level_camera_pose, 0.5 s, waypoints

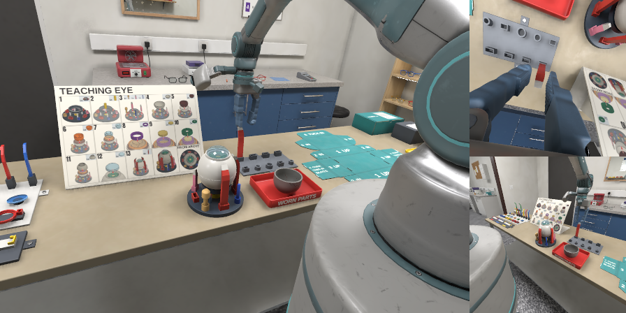R 46 321 882, 2 100 -7, -92 -1 -40, 30. Base. Camera 481, 4 46 89, 100 -8 0
R511580471502600493408499460030 B500500500

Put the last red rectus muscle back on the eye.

R512596471503600494408501460030
